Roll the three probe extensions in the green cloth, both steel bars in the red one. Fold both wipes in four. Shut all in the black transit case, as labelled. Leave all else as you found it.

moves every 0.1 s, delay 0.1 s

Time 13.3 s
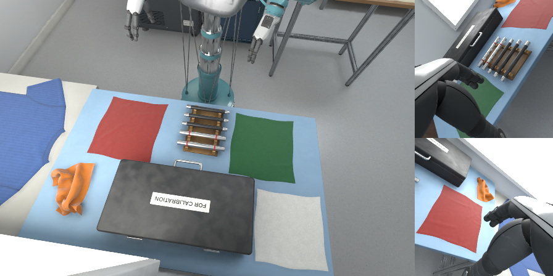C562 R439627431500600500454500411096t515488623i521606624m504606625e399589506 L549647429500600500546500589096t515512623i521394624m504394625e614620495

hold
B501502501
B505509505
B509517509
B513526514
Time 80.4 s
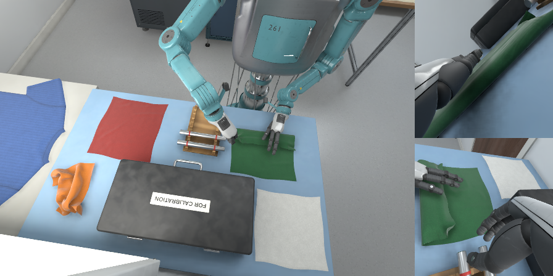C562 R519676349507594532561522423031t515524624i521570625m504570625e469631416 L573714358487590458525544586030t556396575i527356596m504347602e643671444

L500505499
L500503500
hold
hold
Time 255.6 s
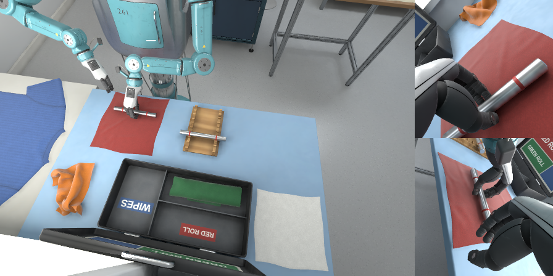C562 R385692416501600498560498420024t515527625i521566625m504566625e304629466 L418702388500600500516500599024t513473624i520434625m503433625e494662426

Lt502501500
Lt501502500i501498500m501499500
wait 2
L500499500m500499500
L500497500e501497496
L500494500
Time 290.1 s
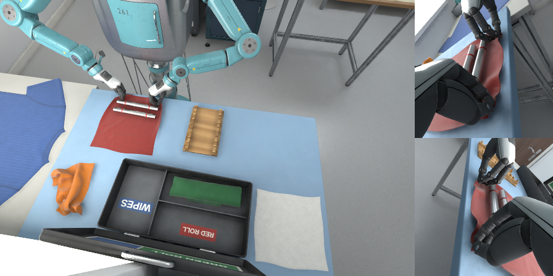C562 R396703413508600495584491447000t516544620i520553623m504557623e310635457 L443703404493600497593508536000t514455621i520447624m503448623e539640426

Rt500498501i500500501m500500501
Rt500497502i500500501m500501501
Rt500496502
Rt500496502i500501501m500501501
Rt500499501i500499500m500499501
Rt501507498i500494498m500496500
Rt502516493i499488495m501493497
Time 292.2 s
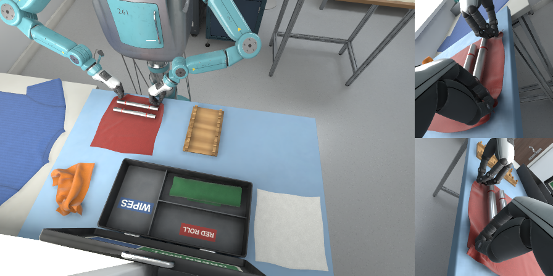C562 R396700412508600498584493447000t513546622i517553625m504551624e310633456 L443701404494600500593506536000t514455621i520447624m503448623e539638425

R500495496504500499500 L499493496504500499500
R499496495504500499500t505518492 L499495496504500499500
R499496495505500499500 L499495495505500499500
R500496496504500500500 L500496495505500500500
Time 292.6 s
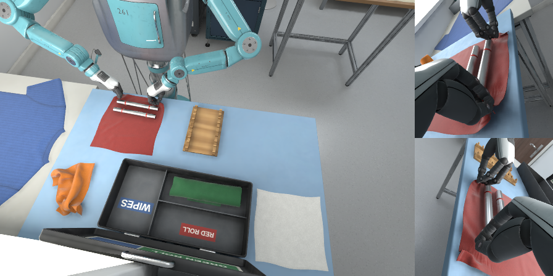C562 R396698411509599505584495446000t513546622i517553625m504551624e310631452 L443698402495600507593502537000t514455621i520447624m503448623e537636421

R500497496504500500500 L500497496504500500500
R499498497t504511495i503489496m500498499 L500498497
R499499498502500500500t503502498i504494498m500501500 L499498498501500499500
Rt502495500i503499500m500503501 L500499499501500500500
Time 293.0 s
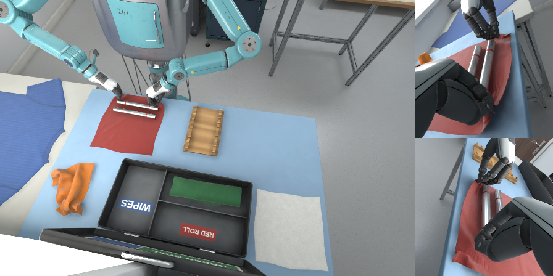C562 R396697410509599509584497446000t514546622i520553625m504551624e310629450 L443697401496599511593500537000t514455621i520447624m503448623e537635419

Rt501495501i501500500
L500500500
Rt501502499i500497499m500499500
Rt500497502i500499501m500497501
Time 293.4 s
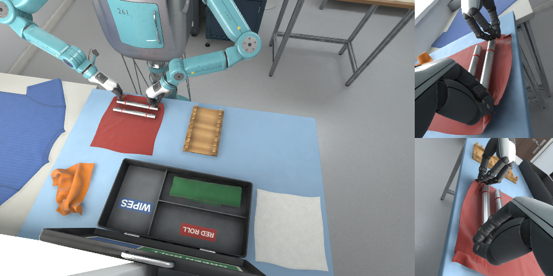C562 R396697410509599509584497446000t515541622i521553625m504553625e310629450 L443697401495599511593500537000t514455621i520447624m503448623e537635419

hold
Rt500489501i500512501m500510500
Rt500487500i500514500m500516500 L500499499501500499500
Ri500513500m500513500 L500498497
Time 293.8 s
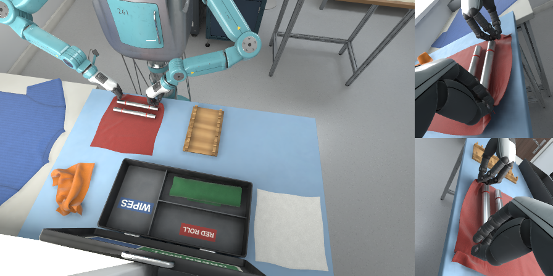C562 R396697410509599509584497446014t514532624i521561626m504560625e310629450 L443697401496599512593500537000t514455621i520447624m503448623e537635419

Rt500495500i500506499 L499497495502500500500
Rm500503500 L499497495503500500500
Rt501500501i500500499 L499496494503500500500
R500500500 L499496494503500500500
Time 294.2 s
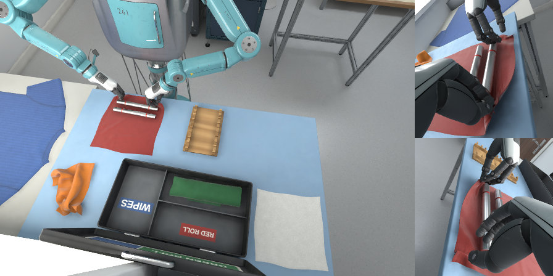C562 R396697410509599509584497446025t515527624i521567625m504567625e310629450 L442696399496599515593498537000t514455621i520447624m503447623e536634417

L499496494503499500500
L499496493503499499500
Rm500499500 L499496492503500499500
L499497492
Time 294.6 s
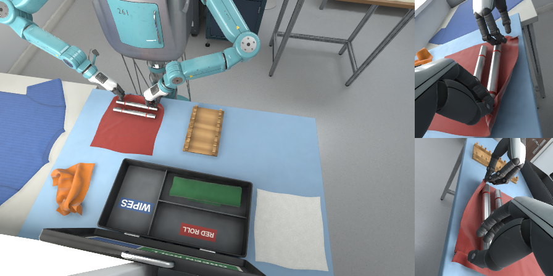C562 R396697410509599509584497446025t515527625i521567625m504567625e310629450 L442694396497598520593496537000t514455621i520447624m503447623e534632415

L499498492502500500500
L499498493503500500500
L499498493503500500500
L499499494502500499500
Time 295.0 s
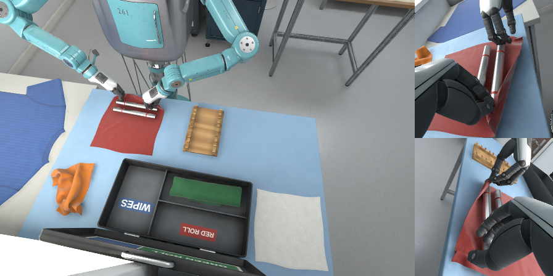C562 R396697410509599509584497446025t515527625i521567625m504566625e310629450 L442693393497597523593494537000t514455621i520447624m503447623e533632413

L499499496501500499500
L499499498501500500500
Le500497498
hold
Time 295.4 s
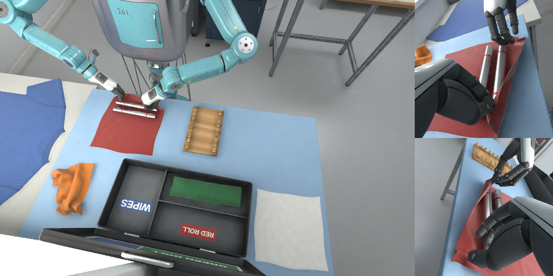C562 R396697410509599509584497446025t515527625i521567625m504566625e310629450 L441693392497597525593493536000t514455621i520447624m503447623e532631412

hold
hold
hold
hold
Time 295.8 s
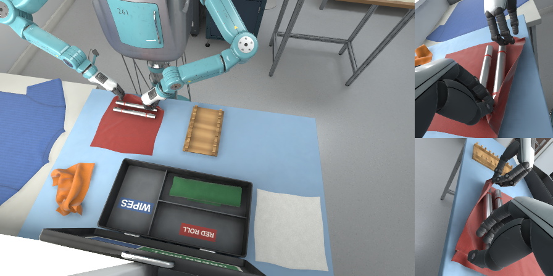C562 R396697410509599509584497446025t515527625i521567625m504566625e310629450 L441693392497597525593493537000t514455621i520447624m503447623e532631412

R501500501499502500500
R502499502498505499500m500501500
R503499503497507499500
R503499503496509499500
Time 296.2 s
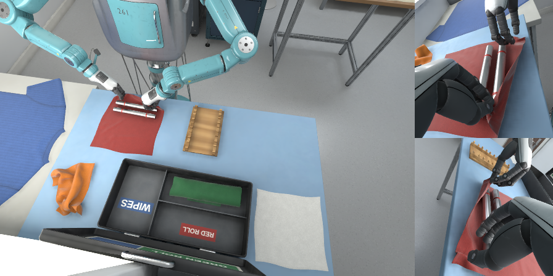C562 R397697410510599506581495441025t515527625i521567625m504567625e310631453 L441693392497597525593493537000t514455621i520447624m503447623e532631412

R504498504495512499500
R505498504494514499500t500499500i500501501
R505498504493514499500
R506498504493514499500i500501500m500501500e506517517
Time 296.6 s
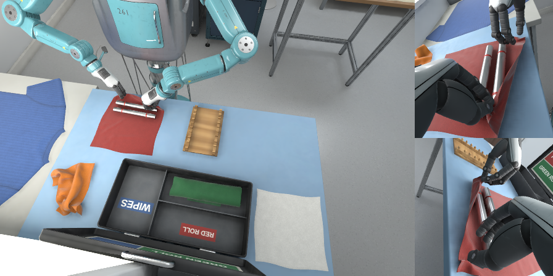C562 R399696411512599496568489427026t515526625i521568626m504567625e311638461 L441693392497597525593493537000t514455621i520447624m503447623e532631412

R506498504494514499500
R506498504494514499500t500499500
R506499504494513499500
R506500504493513499500i500501500m500501500
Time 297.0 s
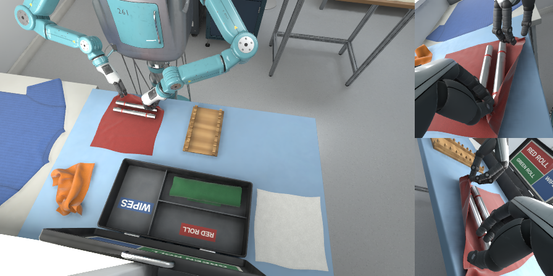C562 R401695413512598485551481416027t515525625i521568625m504568625e315646468 L441693392497597525593493537000t514455621i520447624m503447623e532631412

R506501502493514499500
R506501502494514499500t500499500
R505502501494514498500
R505504501494514498500
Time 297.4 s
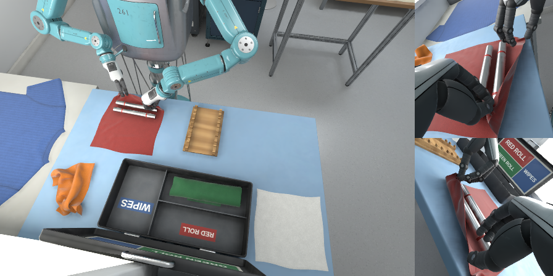C562 R404696413510596473533472410029t515525625i521569625m504569625e323654476 L441693392497597525593493537000t514455621i520447624m503447623e532631412

R505505501495512499500
R505506500496510499500
R504507499
R502508499499502500500
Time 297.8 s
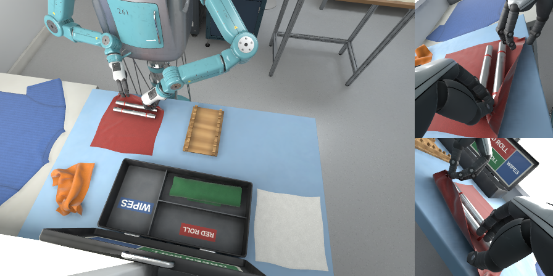C562 R406698413507594467519466408029t515525625i521569625m504569625e330660481 L441693392497597525593493537000t514455621i520447624m503447623e532631412

R501507499
R501506500
hold
hold
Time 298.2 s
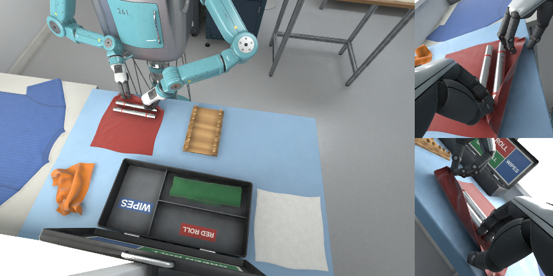C562 R406700413507594467519466408029t515525625i521569625m504569625e331660481 L441693392497597525593493537000t514455621i520447624m503447623e532631412

hold
R500501499t501500500
R500501498t501502500i500498500m500498500e498499495
R500501496t501505499m500499500
R499502495t501510498i499494499m500497499
R500501494t501517495i499490497m500494498
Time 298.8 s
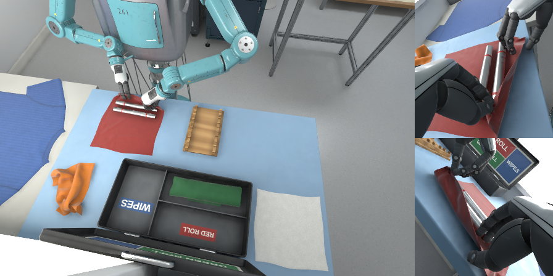C562 R406701412507594467519466408024t515528624i521567625m504568625e330660479 L441693392497597525593493537000t514455621i520447624m503447623e532631412

R500500494t501516495i499490497m500494498
R498500495t499494502i500502501m500500501
R496500496t499491504i501503503m500498502
R495499497t499491503i501505502m500502501
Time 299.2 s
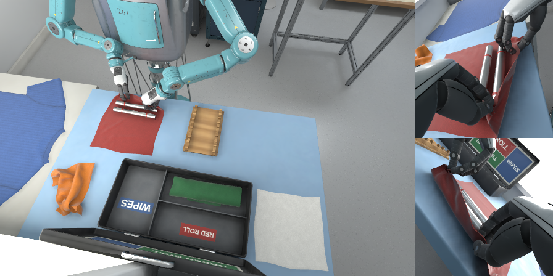C562 R405701409507594467519466408010t516537622i520561624m504563624e330660478 L441693392497597525593493537000t514455621i520447624m503447623e532631412

R494499498t501509498i500494499m500496499
R494499499t502520493i499487495m501493497
R494499500t502518494
R494499500t499490503i500505502m500501501
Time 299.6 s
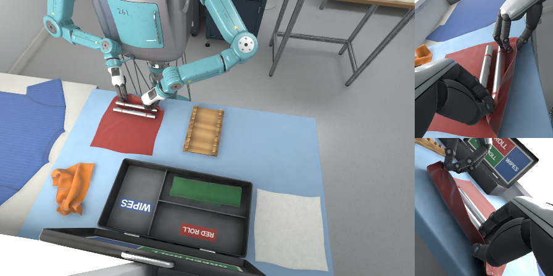C562 R403701409507594467519466408000t516543621i521556623m504558623e328658479 L441693392497597525593493537000t514455621i520447624m503447623e532631412

R494500501t499487504i501506503
R494500501t499485504
R495500501t500495501i500502500
R496500501t500501500i500499500
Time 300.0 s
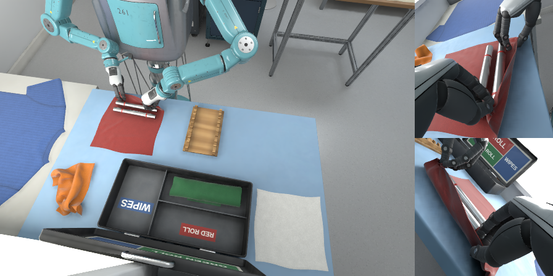C562 R400700409507594467519466408015t515531625i521562626m504560625e326657479 L441693392497597525593493537000t514455621i520447624m503447623e532631412

hold
R499500500i500499500
hold
hold
hold
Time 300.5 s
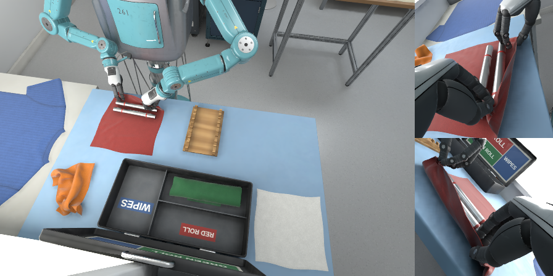C562 R399700409507594467519466408013t515533625i521560626m504560625e325657480 L441693392497597525593493537000t514455621i520447624m503447623e532631412

R500501500t500504500i500496500m500498501
Rt500506500i500494500m500496501
R500501500t500506500i500494500m500495501
Rt500506500i500494500m500494500
Rt500506499i500494499m500494499
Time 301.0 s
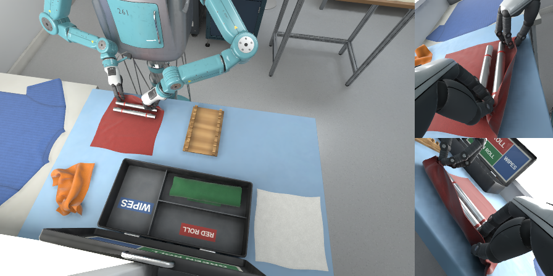C562 R399701409507594467519466408000t515539625i521554626m504555626e325657480 L441693392497597525593493537000t514455621i520447624m503447623e532631412

Rt500507499i500493498m500494499
Ri500493498m500494499
Rt500502499i499497499m500497500
Rt501512496i498491497m500497498
Rt502523491i498485494m501494496
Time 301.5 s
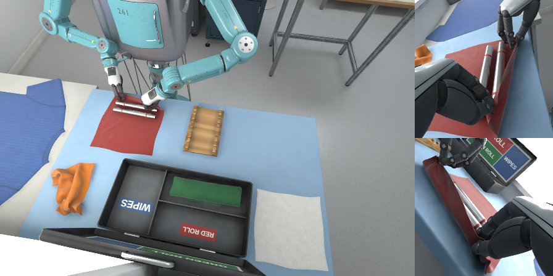C562 R399701409507594467519466408000t514540625i521552626m504549625e325657480 L441693392497597525593493537000t514455621i520447624m503447623e532631412

Rt504530487i498480491m501492495
R500499499
R500497498
R499495497501500500500
R499494496
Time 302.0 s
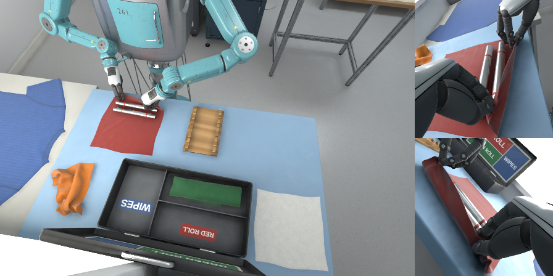C562 R399700409507594467519466408000t514541625i521551626m505550625e325657479 L441693392497597525593493537000t514455621i520447624m503447623e532631412

R499493495501500500500
R499493494502499500500
R499493493502500501500
R499493492502500501500
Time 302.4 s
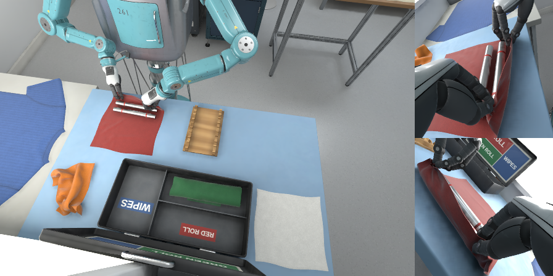C562 R399697406507595469519468407000t514541625i521551626m505550625e325656476 L441693392497597525593493537000t514455621i520447624m503447623e532631412

R500493492502500500500
R499494491502500500500
R498496490503500501500
R498497490503500501500
